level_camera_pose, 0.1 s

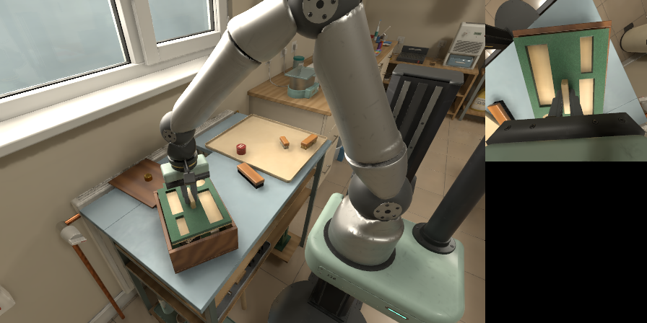R -148 494 501, -1 100 3, -91 0 -42, 11. Base. Camera 625, 0 60 80, 100 1 0
R463624375499600503409500458011 B500500500

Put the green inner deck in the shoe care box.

R463625375499600503409500458000
